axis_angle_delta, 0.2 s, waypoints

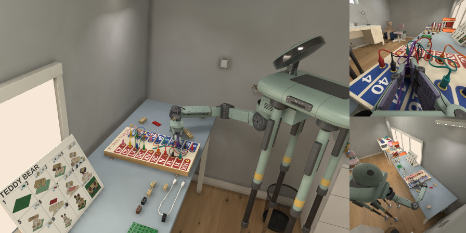R 523 382 844, -81 52 -27, 54 84 1, 11. Base. Camera -531 1322 1749, 67 -57 -47, -62 -78 7

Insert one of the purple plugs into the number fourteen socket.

position: 0.4 0.5 0.4; rotation: 0.02 0.00 1.00 15.5; gripper: 0.0
base: 0.0 0.0 0.0
